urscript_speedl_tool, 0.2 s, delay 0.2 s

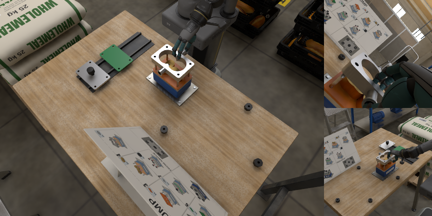R 58 603 523, -24 94 -23, -66 -33 -67, 34, tips 13 17 104, 22 63 105, 4 63 106. Base. Camera 1603, -2 90 44, 100 2 0

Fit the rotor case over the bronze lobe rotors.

speedl(in_tool([-0.002, -0.010, 0.024, 0.00, 0.00, 0.00]), a=5)
rq_move(196)
set_thumb([0.000, 0.000, 0.000])
set_index([0.000, 0.000, 0.000])
set_middle([0.000, 0.000, 0.000])
set_base([0.000, 0.000, 0.00])
